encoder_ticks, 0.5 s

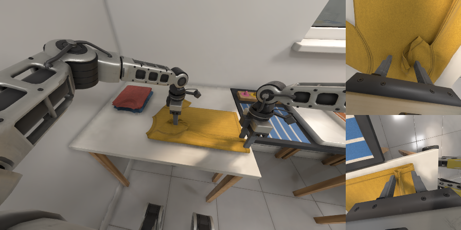R joints 101 44 -120 97 -77 74 -44, 427 -230 38, -17 -1 -99, -99 -1 17, 43. L joints 96 13 -115 72 104 -70 -34, 514 62 31, -1 0 -100, -100 -2 1, 60. Torso joints 303. Base. Camera 120 14 439, 70 12 -70, 17 -99 0
3201,2553,686,3151,1174,2892,1548,43,3135,2200,739,2865,3228,1257,1657,60,303,0,0,2048

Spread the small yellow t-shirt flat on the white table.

3227,2620,663,3289,987,2779,1676,43,3151,2206,711,2917,3163,1320,1721,60,303,0,0,2048
